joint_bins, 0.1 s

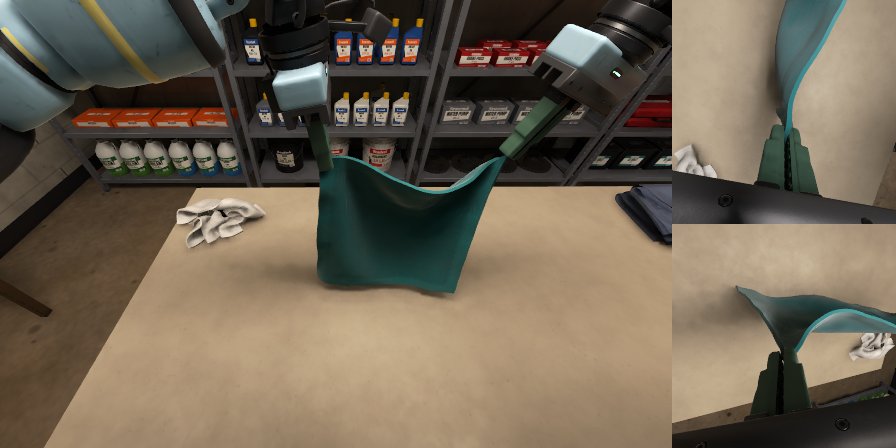R joints 129 51 -78 91 -63 97 -148, 504 -241 1158, 0 38 -92, -27 89 37, 3. L joints 129 16 -78 83 -74 97 -19, 499 16 1143, 0 -18 -98, -100 0 0, 3. Torso joints 428. Base. Head 0 46. Camera 183 0 1339, 70 0 -72, 0 -100 0

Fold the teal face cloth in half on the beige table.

128 128 128 128 128 128 128 12 128 128 128 128 128 128 128 7 128 128 128 128 128 128
